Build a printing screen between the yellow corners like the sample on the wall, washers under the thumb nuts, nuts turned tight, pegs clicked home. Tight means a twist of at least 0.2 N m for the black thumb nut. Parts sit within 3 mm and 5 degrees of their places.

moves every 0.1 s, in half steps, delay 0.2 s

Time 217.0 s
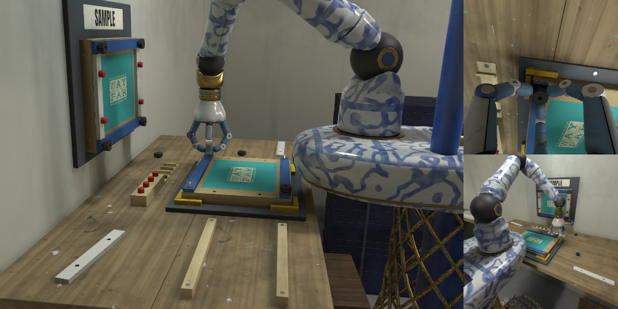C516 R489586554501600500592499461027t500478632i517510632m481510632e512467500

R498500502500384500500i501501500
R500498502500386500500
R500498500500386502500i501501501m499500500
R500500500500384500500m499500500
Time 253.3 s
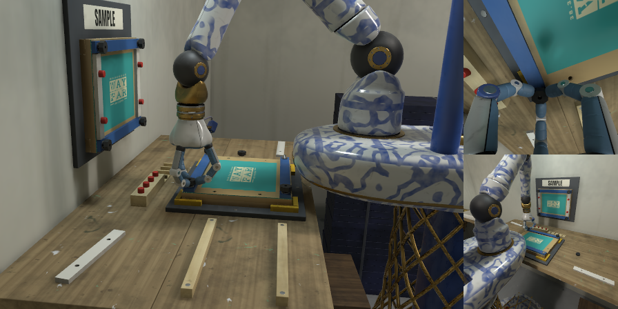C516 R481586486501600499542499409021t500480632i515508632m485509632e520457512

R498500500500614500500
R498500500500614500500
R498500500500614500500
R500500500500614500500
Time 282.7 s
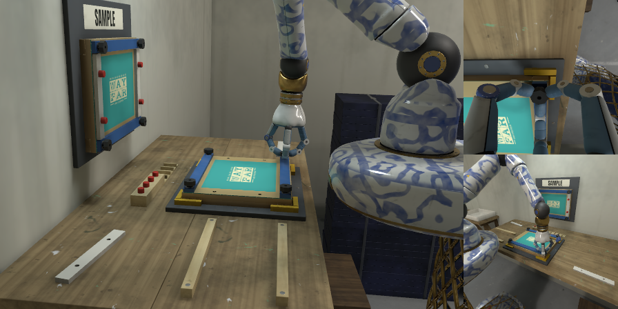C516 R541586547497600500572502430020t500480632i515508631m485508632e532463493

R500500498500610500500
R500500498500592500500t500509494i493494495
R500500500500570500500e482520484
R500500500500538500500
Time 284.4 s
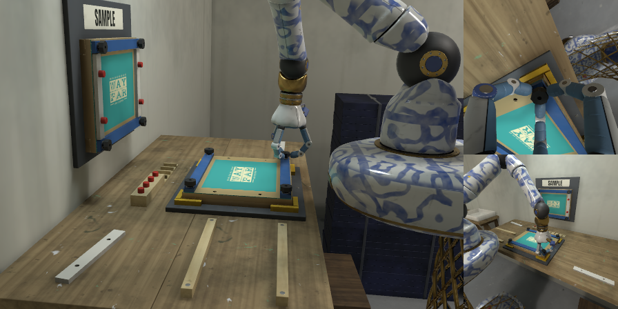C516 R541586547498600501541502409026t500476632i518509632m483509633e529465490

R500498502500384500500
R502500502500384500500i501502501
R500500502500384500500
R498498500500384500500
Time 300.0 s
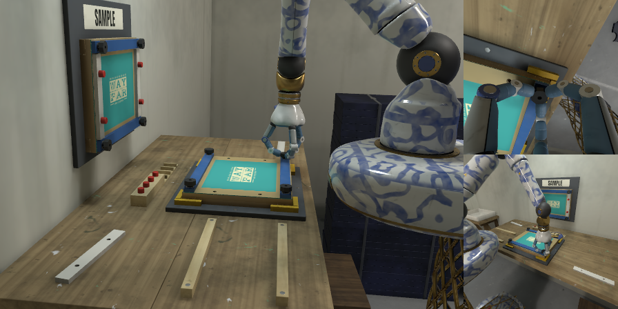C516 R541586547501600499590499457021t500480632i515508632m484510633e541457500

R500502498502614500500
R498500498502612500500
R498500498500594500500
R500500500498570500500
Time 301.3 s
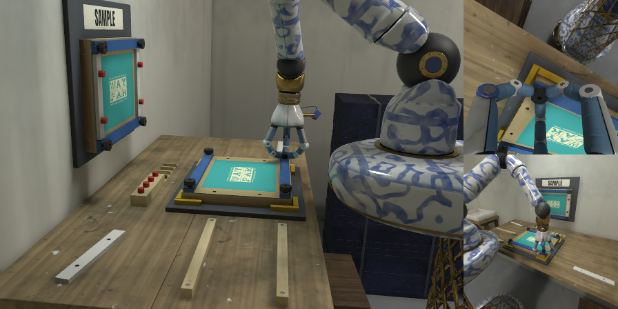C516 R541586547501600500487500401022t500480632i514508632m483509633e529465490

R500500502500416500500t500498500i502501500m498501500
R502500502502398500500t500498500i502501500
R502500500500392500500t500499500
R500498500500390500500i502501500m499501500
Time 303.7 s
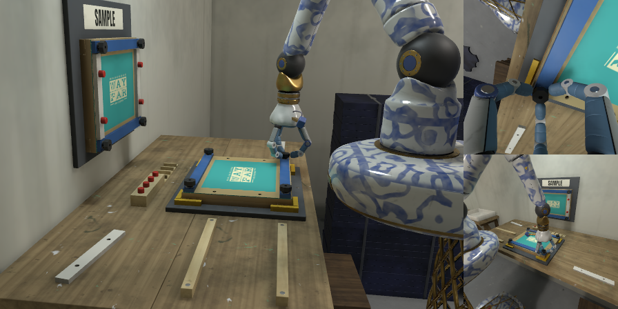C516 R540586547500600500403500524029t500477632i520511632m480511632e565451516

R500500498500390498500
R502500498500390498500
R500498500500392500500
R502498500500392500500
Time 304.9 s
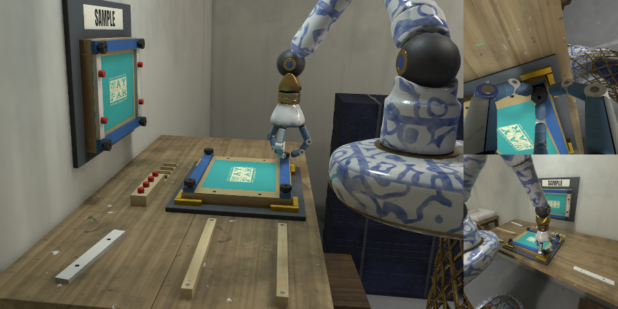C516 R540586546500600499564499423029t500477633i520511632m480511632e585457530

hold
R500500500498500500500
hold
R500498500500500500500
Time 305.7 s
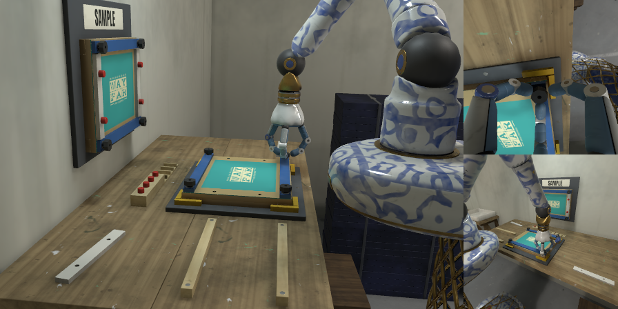C516 R540586546500600499571499430028t500478633i519511632m481511632e586458531

R502500500500524500500i496498500m500501500
R500500500500548500500i496498500
R500500498500572500500t500503498i497498498m504497498
R498500498500590500500t500508496i491496494m510493494
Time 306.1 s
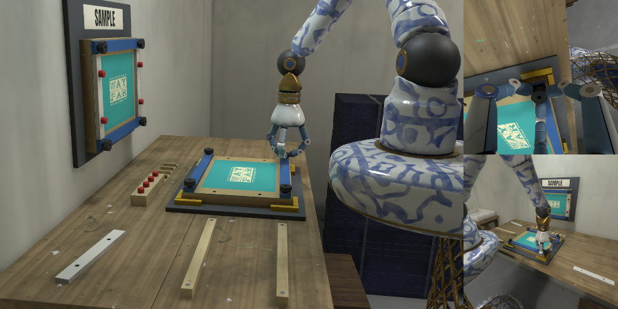C516 R540586546500600499560499420024t500478633i515508633m482511633e586458530

R496500499500600500500t500512493i485493488m516490488
R498500500500606500500t500512493i483493487m517489487
R498500500500608500500
R498498500500606500500
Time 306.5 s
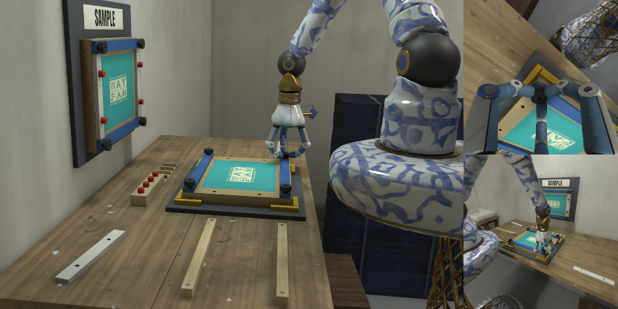C516 R540586546500600499495499400021t500481632i515506632m484511632e580455527

R498498500500606498500
R498500502500608498500
R498500502500608500500
R498500502500606500500
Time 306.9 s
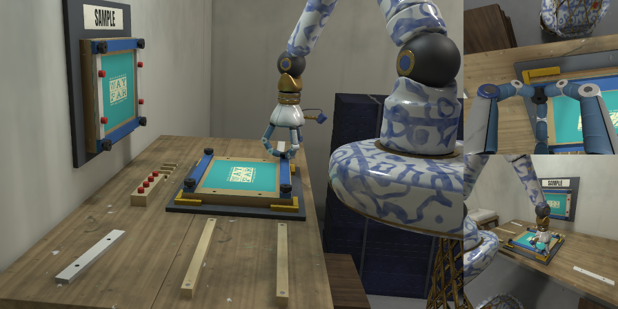C516 R540586546500600499424499435021t500481632i515506632m484511632e573453522

R501500504500606500500
R501500504500608500500
R501500504500608500500
R503500503500606498500
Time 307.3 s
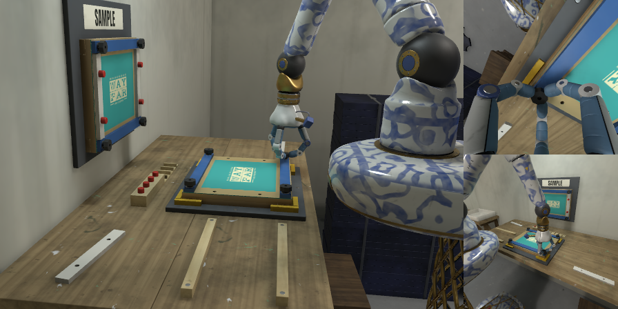C516 R540586546500600500401500511021t500481632i515506632m485512632e566452517

R503500503498604498500
R503500503498586500500i481495487m515487487
R502500502500566500500
R502500502500556500500
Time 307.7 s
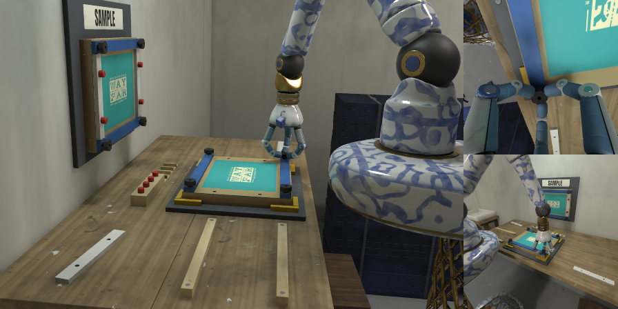C516 R540586547501600500438500578021t500481632i516506632m485511632e560452513

R504500501500554500500
R504500501500554500500t500510494i483496488m514488488
R504500501500556500500t500511493i481495487m516487487
R504500501500556500500
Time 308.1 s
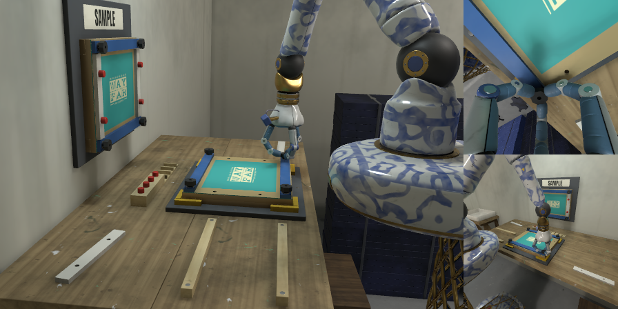C516 R540586547501600500477500597020t500481632i515506632m485511632e556452511

R504500499500554500500
R504500499500554500500
R504500499498554500500
R504500499498554500500
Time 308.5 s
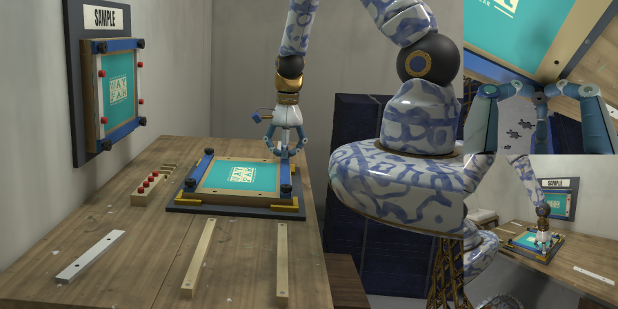C516 R540586547501600501518499598020t500481632i515506632m485511632e553453508

R502500500500552500500
R500500500500490500500i479498486m512484487
hold
Rm512482487
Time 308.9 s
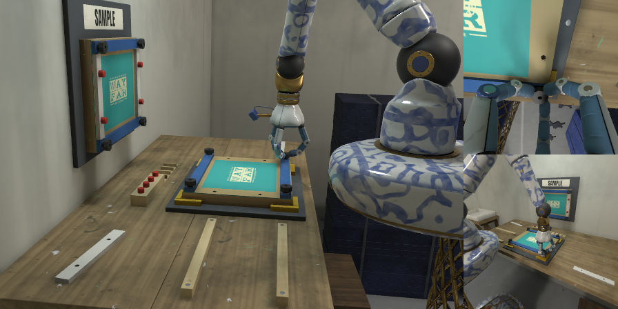C516 R541586547502600500550499587021t500481632i517504632m488515632e550454506

hold
hold
R502500500500518500500
R502500500500530500500i480498487
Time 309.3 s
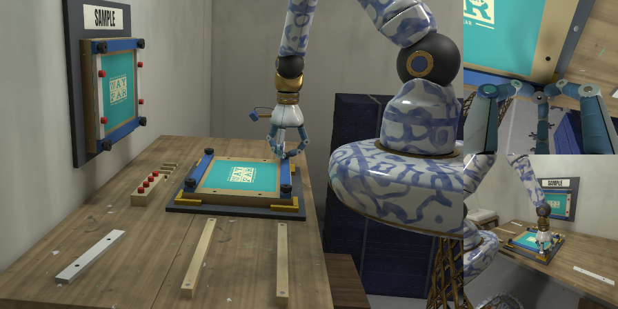C516 R540586547502600500538499592021t500480632i515506632m486513632e551453507

R500500500500522500500
Rm510481487
R500500500500504502500
Ri479499487m510479486
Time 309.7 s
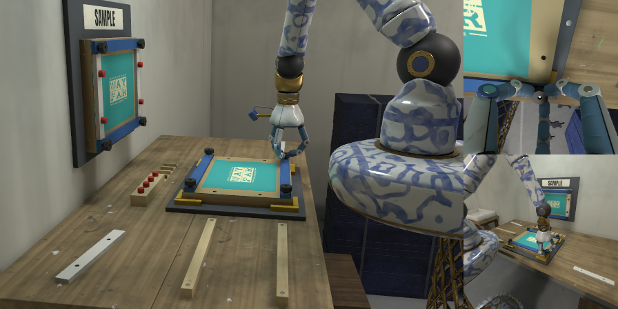C516 R541586547502600500551499586021t500480632i516505632m488514632e549454506

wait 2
Rt500506497i490497495m506489494
R500498500t500501500i500499500m501500500
Rt500499500i501500500m499501500
Rt500498500i501502500m498501500
Rt500498499i501502499m497501499
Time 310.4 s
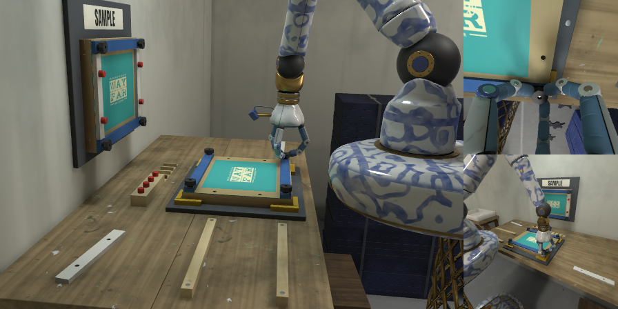C516 R541586547501600500551499586022t500480632i517504632m488515632e550454506

Rt500497500i501502500m497501500
Rt500495500i506505500m493501500
Ri505506500m493499500
Rt500498500m494498500
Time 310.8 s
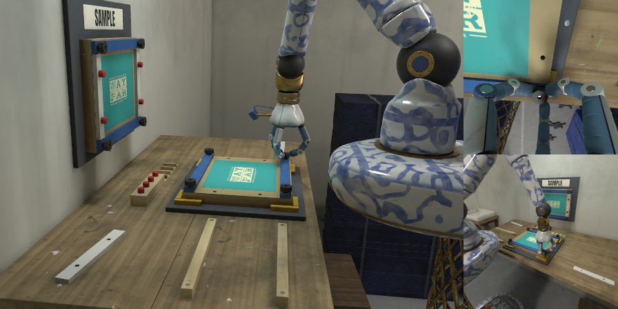C516 R541586547501600500552499586028t500476632i518507632m485516632e550453506

Ri501503500m497498500
hold
Rm499499500
hold
hold
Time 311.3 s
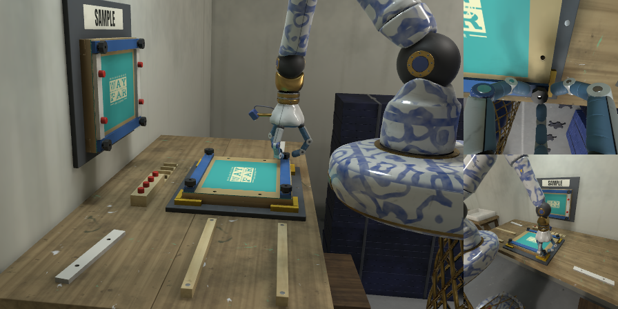C516 R541586547501600500552499585036t500473632i522512632m478514632e550453506

R500482500t500497500i503502500m497501500
R501466504500502500500
R503464522500512500500
R505472548500524500500
R510480578498540498500
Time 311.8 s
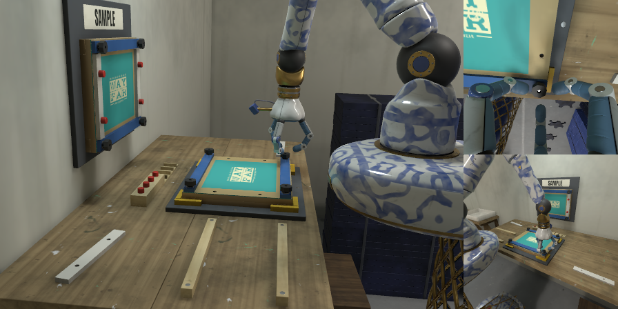C516 R541581548501600500553499585041t500471632i525514632m475514632e551451504

R513486600500552498500
R513494610500556500500
R513502610500556500500
R513506610502556500500
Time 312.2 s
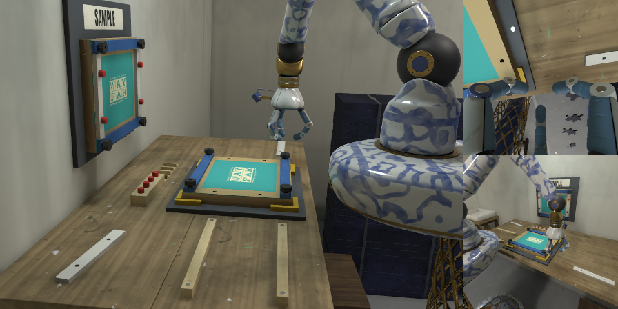C516 R543578563502600499574499567042t500471632i525514632m475514632e549455508

R513510610502556500500
R512518608502556502500
R512526608502554502500
R513536600502552500500
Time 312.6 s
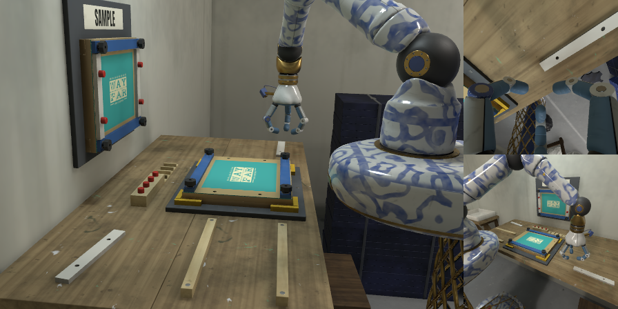C516 R546579590502600498597499525042t500471632i525514632m475514632e546469521

R510546588502546502500
R506550560502530502500
R503544532502516502500
R501526512
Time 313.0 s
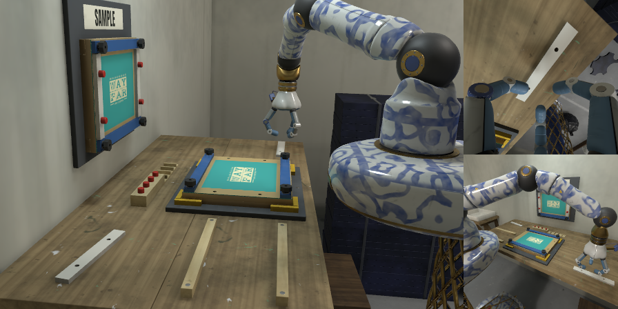C516 R548588611501600498599498489042t500471632i525514632m475514632e550489536

hold
hold
R500498498502500500500
hold
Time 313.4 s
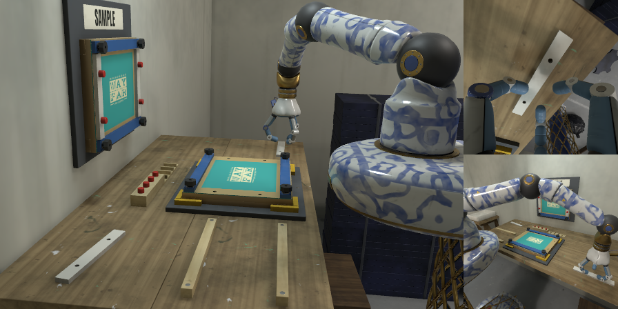C516 R549592613501600498599499485042t500471632i525514632m475514632e552497540

R500500500
hold
hold
hold
R498516502
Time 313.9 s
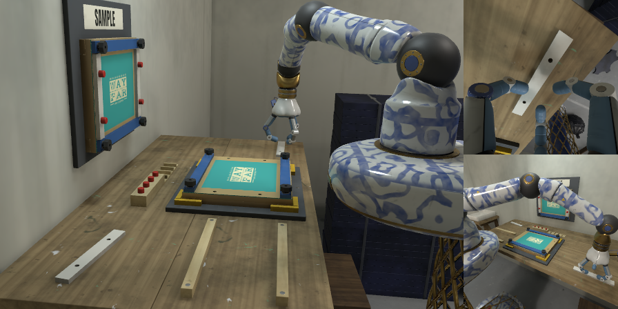C516 R549592613501600499599499485042t500471632i525514632m475514632e551496539

R497532503500498500500
R498534500
R500526500
R500516500
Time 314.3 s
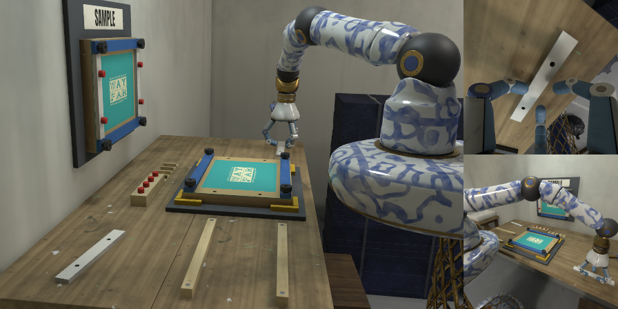C516 R548597613501600499599498485042t500471632i525514632m475514632e551499540

R500506500
hold
Rt500500501i501501501
Rt500504501i498499501m502499501
Rt500506501i496498501m504498501
Rt500505500
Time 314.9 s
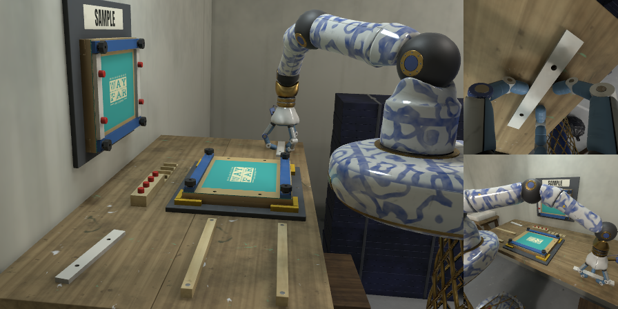C516 R548599614501600499599499485042t500471632i525514632m475514632e552501541

Rt500504500i496498500m504498500
Rt500498500i496497500m500499500
Ri496497500
Rt500500499i499499499m502499499
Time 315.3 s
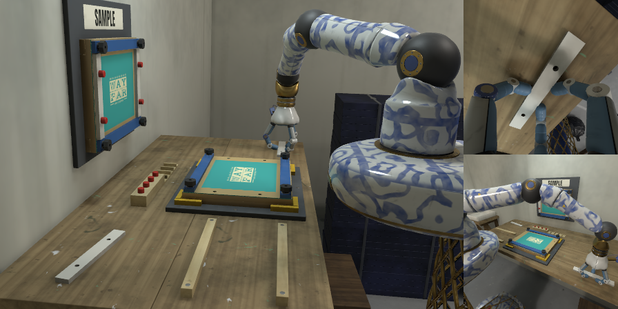C516 R548599613501600499599499485034t500475633i521513633m478513633e552501541

Rt500504498i497498498m505497498
Rt500507497i495497496m509495496
Rt500507497i493495496m508495496
Rt500507497m506495496
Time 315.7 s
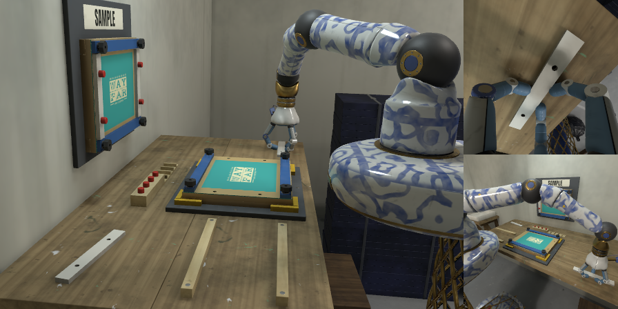C516 R548599613501600499599499485031t500475632i519512632m480512632e552501541

Rt500508497i495494497m504494497
Rt500507498
Ri497494498
hold
Rt500507497i498493498m502493498
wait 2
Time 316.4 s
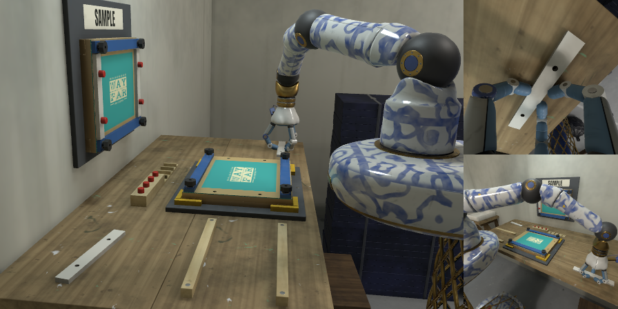C516 R548599613501600499599499485026t500475632i515511631m485511631e552501541

R500480498
R497456495500496500500
R489432480500486500500
R481420463500476498500
R473422443500462498500t500508496i499493497m500493497
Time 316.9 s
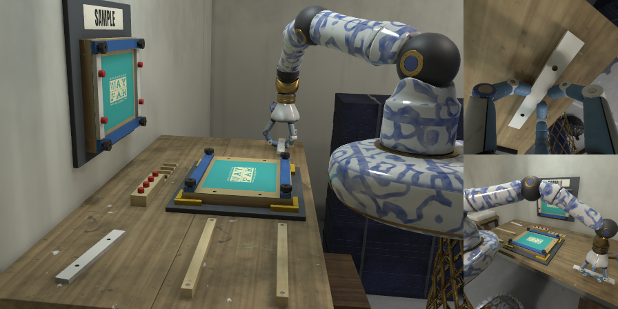C516 R548596613501600499599499486026t500475632i515511631m485511631e551497539

R465434428500452498500
R459450419500446498500
R458462415500444498500
R458472415500442498500i500492498m500493498
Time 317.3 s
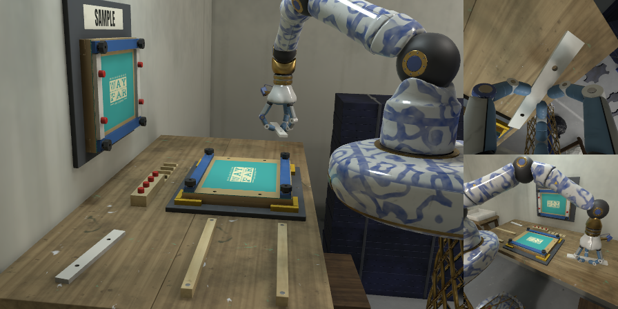C516 R542579602502600500599498513026t500475632i515511631m484511631e546479529

R458480415498442498500
R456486416500444498500
R456494414500444498500
R458500415500442498500
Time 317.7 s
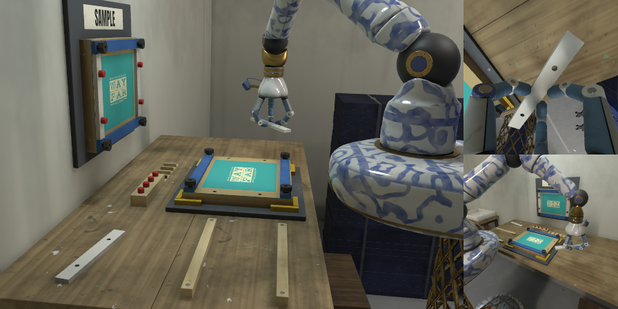C516 R533572584502600501585497553026t500475632i516510631m484511631e544465515

R458506417500442498500
R460514415500444498500
R460522417500446498500
R462536423500450500500
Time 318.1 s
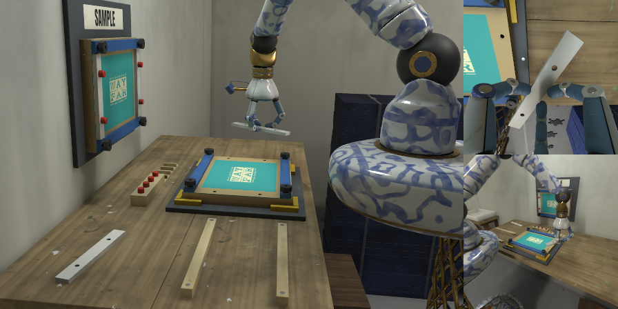C516 R524572565502600503554496584026t500475632i516510631m484511631e544457504

R466548432500454500500
R477548454500470500500
R489540480500486500500
R497522495
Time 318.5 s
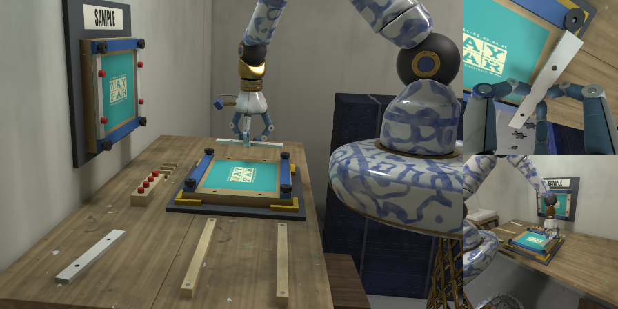C516 R515580548502600504518495598026t500475632i516510631m484511631e541456499

R500506500
hold
hold
hold
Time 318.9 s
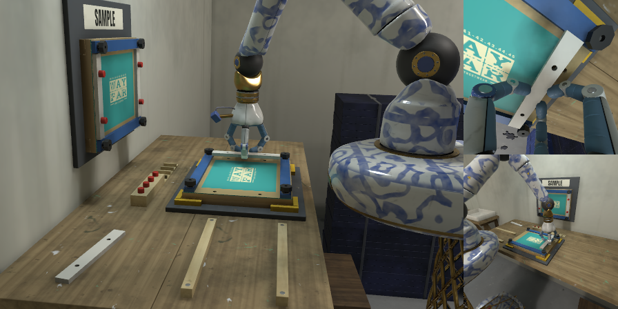C516 R514585546502600504511495599026t500475632i516510631m484511631e539459499

hold
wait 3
R500508502498500500500
R500516508
R500516516498500500500
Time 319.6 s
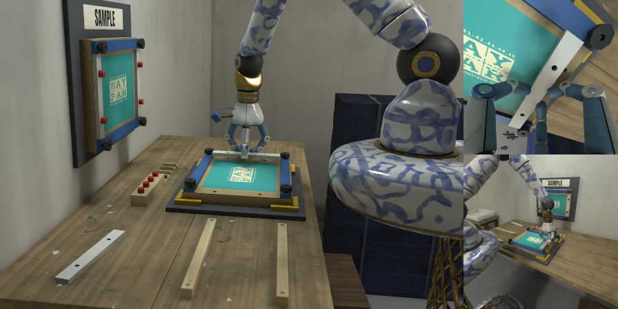C516 R514586546502600504512496599026t500475632i516510631m484511631e539459500

R501510522
R503504524
R503500522
R503498514
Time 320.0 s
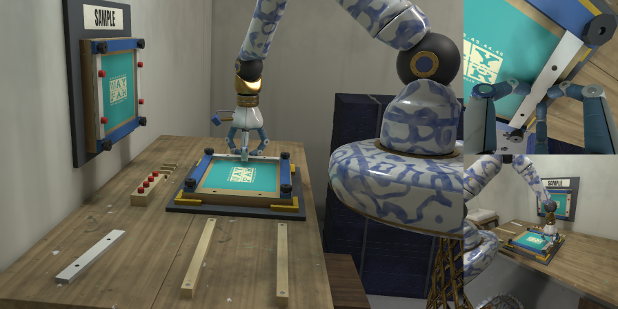C516 R514589549501600503512497599026t500475632i516510631m484511631e539462503

R501500506t500509495m499493499
hold
hold
R500502500t500507496i499496498m501496499
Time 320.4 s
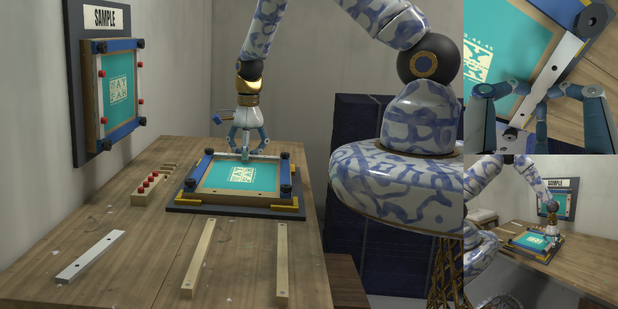C516 R514589552501600503512497599026t500475632i516510631m484510631e539462505

R500504500t500502499i500498499m500498499
Rt500499500i501500500m500500499
Rt500498500i501501500m499501500
Rt500498500i502501500m498501500
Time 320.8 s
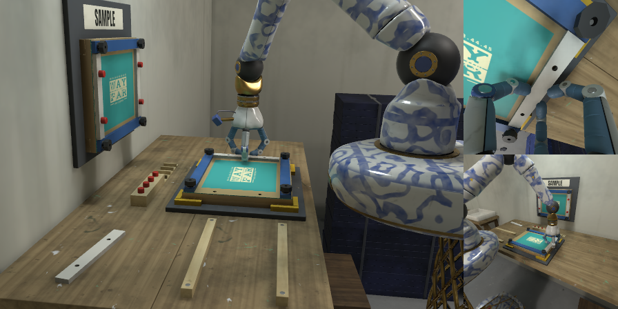C516 R514589552501600503512497599027t500474632i516511632m484511632e539463505

Rt500498500i503501500m497501500
Rt500495500i507503500m493503500
Rt500497500i507503501m493503501
R500498498t500499500
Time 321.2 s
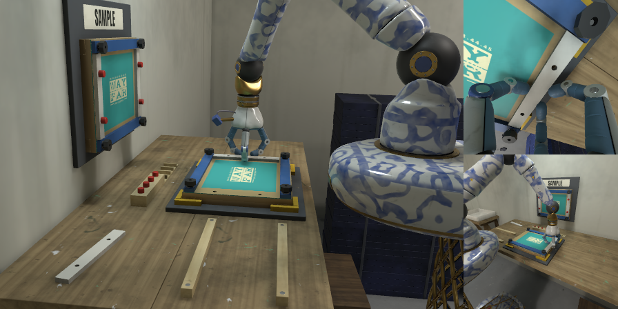C516 R514589552501600503512497599032t500472633i518512632m482512631e539463505

R499484496t500501500i503501501m497501501
R496468491500498500500
R483464469500490500500t500501500i501500500
R468468442500480500500m499500500
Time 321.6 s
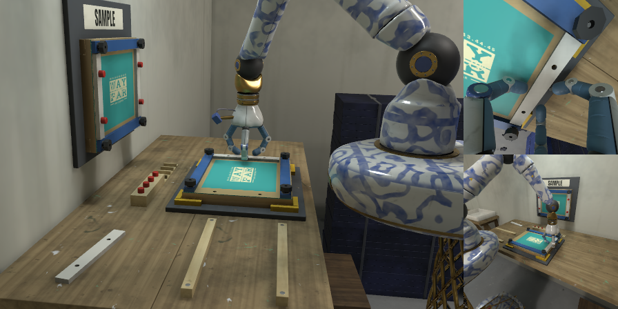C516 R514588552501600503512497599042t500470633i524514632m476514632e539462505

R455474420500474498500
R448480409498470498500
R446484406498470500500
R445488404498470500500
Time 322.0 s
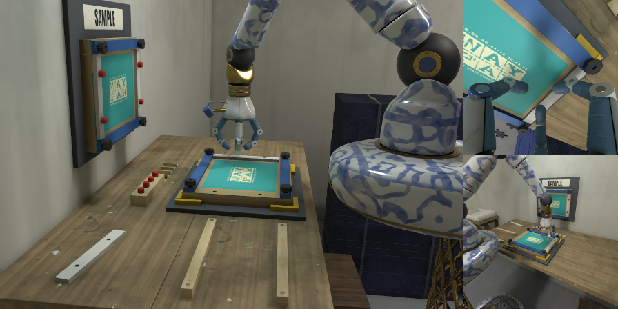C516 R506581538501600503496497600042t500470633i525514632m475514632e540456496

R445492402500468500500
R445494402500468500500
R445496404498468500500
R445496404498470500500
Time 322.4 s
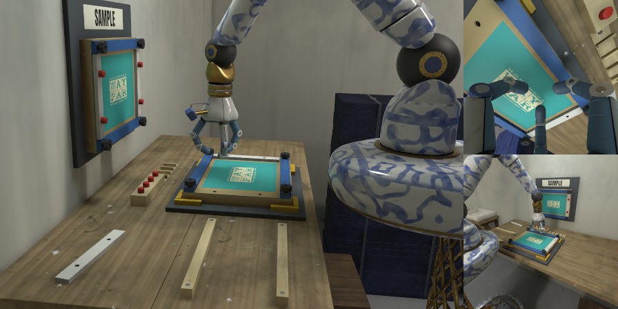C516 R494578517500600503472497596042t500470633i525514632m475514632e538454485

R445498404498470500500
R445500404498468500500
R445502404500468500500
R445502404500468500500
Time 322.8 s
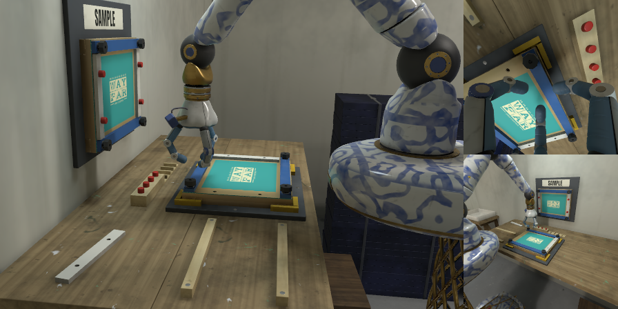C516 R482578496500600502450498587042t500470633i525514632m475514632e535455475

R445504404498468500500
R445504404498470500500
R445506402498470500500
R447510403500468500500
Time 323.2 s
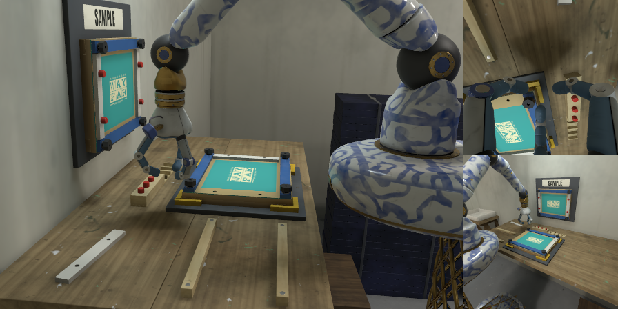C516 R469579475500600502431499572042t500470633i525514632m475514632e530460466

R448512405500468500500
R446514406498470500500
R445516404498470500500
R448520405498470500500
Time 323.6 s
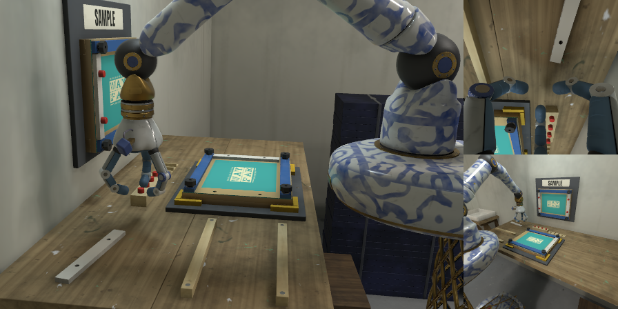C516 R457581454501600502416499554042t500470633i525514632m475514632e524469457

R450528409498470502500
R453536419498472502500
R466538442498480502500
R481536470498490502500
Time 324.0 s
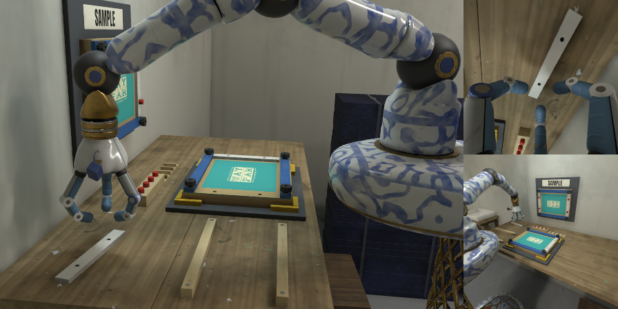C516 R446586433501600501406500533042t500470633i525514632m475514632e518485449

R493520487
hold
R498500500500500500500
hold
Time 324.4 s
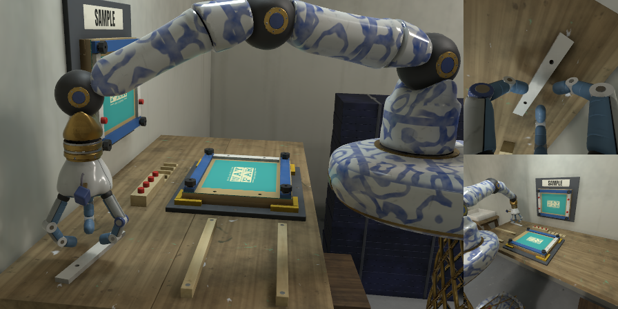C516 R442592427500600501404500527042t500470633i525514632m475514632e515498446

R500500502
hold
hold
hold
